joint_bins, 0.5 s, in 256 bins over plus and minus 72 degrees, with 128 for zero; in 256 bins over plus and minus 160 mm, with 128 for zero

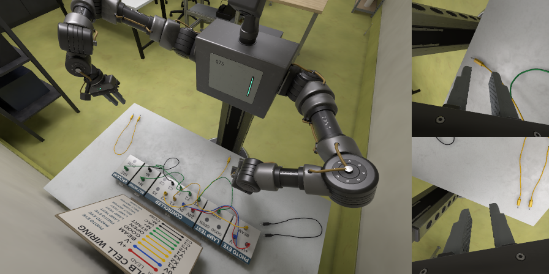R joints 139 57 -132 113 -80 39 108, 407 -396 349, -18 21 -96, 50 -82 -27, 26. L joints 102 28 -126 117 -52 32 -79, 334 184 168, -57 -14 -81, 78 21 -58, 26. Torso joints 797. Base. Camera 708 188 946, -48 -24 -84, -50 87 3

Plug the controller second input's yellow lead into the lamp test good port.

128 128 128 128 128 128 128 59 115 114 127 116 133 131 40 59 127 128 128 128
